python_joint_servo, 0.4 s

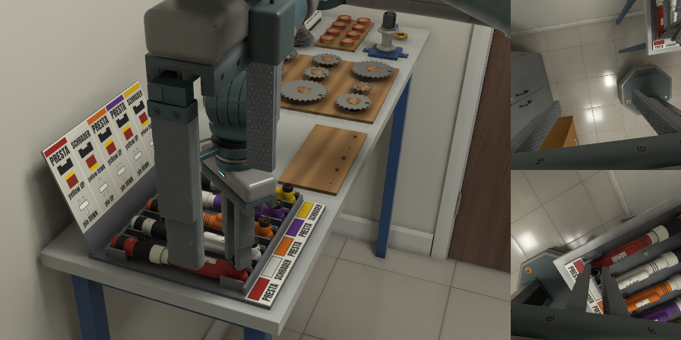R joints 97 -8 -104 89 -83 75 -139, 493 181 913, 0 0 -100, 81 -58 0, 19. L joints 15 122 9 112 128 -99 23, 360 500 1252, 0 0 -100, 0 -100 0, 128. Torso joints 694. Base. Camera 179 886 1542, 32 -79 -53, -92 -38 1
right.servo_j([1.696, -0.136, -1.810, 1.558, -1.443, 1.318, -2.426])
right.gripper.move(0.019)
left.servo_j([0.256, 2.122, 0.151, 1.947, 2.235, -1.733, 0.402])
left.gripper.move(0.128)
torso.move(0.694)
base.move(0.000, 0.000, 0.000)

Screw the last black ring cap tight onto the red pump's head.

right.servo_j([1.698, -0.135, -1.807, 1.560, -1.439, 1.322, -2.441])
right.gripper.move(0.013)
